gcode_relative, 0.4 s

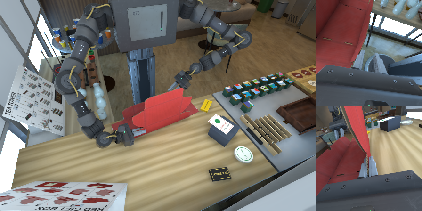R 537 -172 48, -10 97 -24, 99 11 0, 3. L 314 87 58, 8 -76 -64, -99 -10 0, 28. Base. Camera 1017 -265 787, -63 23 -74, 34 94 1

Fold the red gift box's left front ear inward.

T1 G91 G1 X0.0 Y0.0 Z0.0 A0.0 B0.0 C0.0 S0.0
T2 G91 G1 X29.7 Y-12.2 Z-0.2 A-0.9 B-0.1 C0.4 S69.6
